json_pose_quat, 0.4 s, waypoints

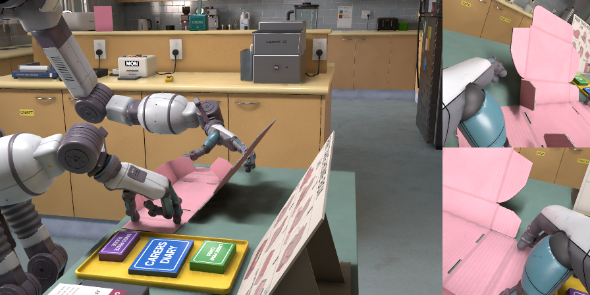R 513 -232 803, 2 42 -91, 100 -4 0, 54, tips 22 7 153, 21 108 155, 8 54 93. L 596 124 819, -28 -79 -54, -94 34 0, 119, tips 22 45 130, 30 -160 130, 6 -160 132. Base. Camera 820 -1329 1269, -13 96 -26, 99 13 -2
{"right": {"position": [0.513, -0.232, 0.803], "rotation": [0.149, -0.703, -0.677, -0.156], "gripper": 0.054, "thumb": [0.022, 0.007, 0.153], "index": [0.021, 0.108, 0.155], "middle": [0.008, 0.054, 0.093]}, "left": {"position": [0.596, 0.124, 0.819], "rotation": [0.391, 0.505, -0.717, 0.278], "gripper": 0.119, "thumb": [0.022, 0.045, 0.130], "index": [0.030, -0.160, 0.130], "middle": [0.006, -0.160, 0.132]}, "base": [0.000, 0.000, 0.000]}

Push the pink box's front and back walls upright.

{"right": {"position": [0.514, -0.231, 0.786], "rotation": [0.146, -0.703, -0.678, -0.159], "gripper": 0.038, "thumb": [0.016, 0.020, 0.153], "index": [0.020, 0.105, 0.155]}, "left": {"position": [0.589, 0.080, 0.804], "rotation": [0.398, 0.489, -0.729, 0.267], "index": [0.029, -0.160, 0.130], "middle": [0.006, -0.160, 0.131]}}
